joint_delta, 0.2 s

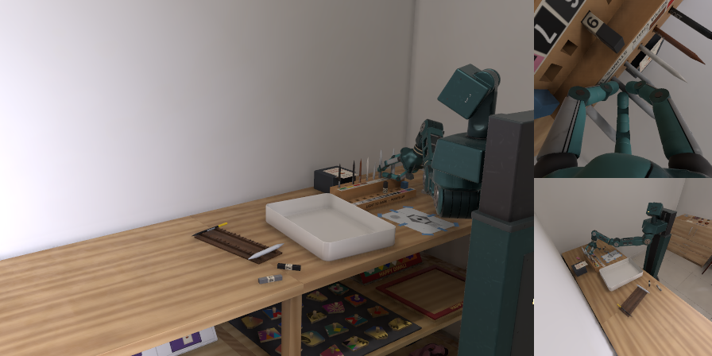R joints 39 75 47 19 -109 -58, 687 -291 99, 79 38 -48, 41 25 87, 9, tips 0 -16 152, 12 7 155, -7 4 152. Torso joints 388. Base. Camera -958 1201 747, 82 -49 -30, -51 -86 0

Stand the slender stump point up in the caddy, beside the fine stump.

R500500500500500500499t500500500i507504500m493504500 B500500500
